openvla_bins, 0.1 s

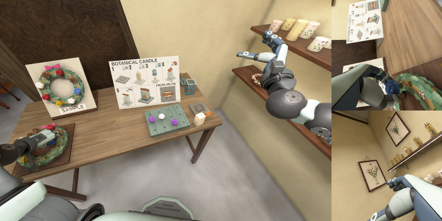R 262 -196 387, -50 -67 55, 80 -60 -1, 81, tips 13 -10 103, 18 89 104, 3 90 105, -11 90 102. L -549 145 623, -46 33 83, -50 68 -54, 29, tips 13 -16 104, 20 -58 105, 6 -57 106, -8 -36 46. Base. Camera 673, 0 -63 -77

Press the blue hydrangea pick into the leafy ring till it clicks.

128 128 128 128 128 128 255 128 128 128 128 128 128 128 128 128 128 128 128 129 130 130 128 128 128 44 128 128 128 128 128 128 128 128 128 128 128 128 128 128 128
